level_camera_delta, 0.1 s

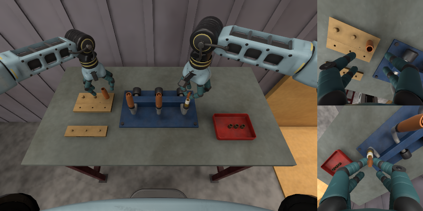R 122 439 346, 2 100 -1, -77 2 64, 5, tips 19 -10 130, 19 11 130, -19 22 133, -19 -22 132. L -249 517 430, 1 100 -2, 93 0 37, 60, tips 19 38 131, 19 -38 131, -19 -37 131, -19 38 131. Base. Head 0 57. Camera 633, 0 84 55, 100 0 0

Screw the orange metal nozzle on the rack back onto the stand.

R500501500500500501495t500524488i500463473m500501500 L497514503502499500501t500500500i500499501m500500500r500500501 B500500500
